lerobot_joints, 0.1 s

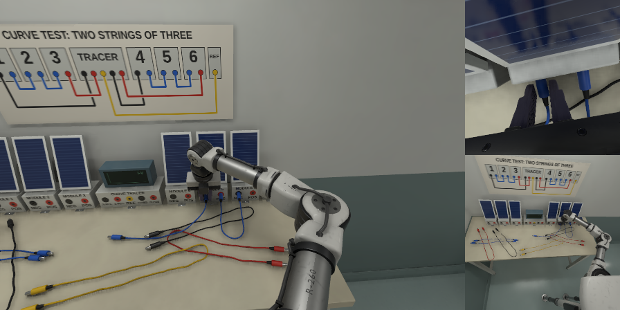R joints 35 93 -88 89 83 -83 50, 845 100 50, 23 3 -97, 8 -100 -1, 19. Torso joints 651. Base. Head 0 30. Camera 261 0 568, 87 0 -50, 0 -100 0
{"j1.pos": 35.0, "j2.pos": 93.0, "j3.pos": -87.8, "j4.pos": 89.2, "j5.pos": 82.9, "j6.pos": -83.2, "j7.pos": 50.1, "grip.pos": 17, "t1.pos": 651.1, "forward.pos": 0.0, "left.pos": 0.0, "turn_left.pos": 0.0, "pan.pos": 0.0, "tilt.pos": 29.9}

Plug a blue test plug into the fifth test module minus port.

{"j1.pos": 35.1, "j2.pos": 93.0, "j3.pos": -87.8, "j4.pos": 89.3, "j5.pos": 82.9, "j6.pos": -83.2, "j7.pos": 50.1, "grip.pos": 26, "t1.pos": 651.1, "forward.pos": -0.1, "left.pos": 0.0, "turn_left.pos": 0.0, "pan.pos": 0.1, "tilt.pos": 30.0}
